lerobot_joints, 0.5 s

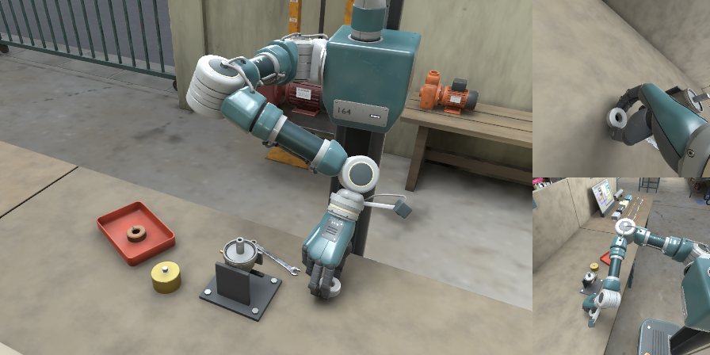R joints 99 13 -114 108 -124 81 -63, 505 65 19, 0 1 -100, 97 -24 0, 40, tips 15 19 125, 24 74 125, 6 73 125, -10 40 66, -22 39 60. Torso joints 575. Camera 1126 169 686, -77 -30 -56, -37 93 1
{"j1.pos": 98.9, "j2.pos": 12.5, "j3.pos": -113.5, "j4.pos": 107.9, "j5.pos": -124.0, "j6.pos": 81.1, "j7.pos": -62.5, "grip.pos": 41, "thumb_x.pos": 15.1, "thumb_y.pos": 18.8, "thumb_z.pos": 124.5, "index_x.pos": 23.7, "index_y.pos": 73.7, "index_z.pos": 125.4, "middle_x.pos": 5.9, "middle_y.pos": 73.4, "middle_z.pos": 125.1, "ring_x.pos": -9.8, "ring_y.pos": 40.4, "ring_z.pos": 66.1, "little_x.pos": -21.6, "little_y.pos": 38.7, "little_z.pos": 59.5, "t1.pos": 574.9}

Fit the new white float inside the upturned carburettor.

{"j1.pos": 98.9, "j2.pos": 12.5, "j3.pos": -113.5, "j4.pos": 107.9, "j5.pos": -124.0, "j6.pos": 81.1, "j7.pos": -62.5, "grip.pos": 23, "thumb_x.pos": 16.0, "thumb_y.pos": 28.6, "thumb_z.pos": 122.8, "index_x.pos": 22.9, "index_y.pos": 68.7, "index_z.pos": 124.4, "middle_x.pos": 5.9, "middle_y.pos": 68.9, "middle_z.pos": 124.5, "ring_x.pos": -9.8, "ring_y.pos": 40.4, "ring_z.pos": 63.1, "little_x.pos": -20.6, "little_y.pos": 39.7, "little_z.pos": 57.5, "t1.pos": 574.9}
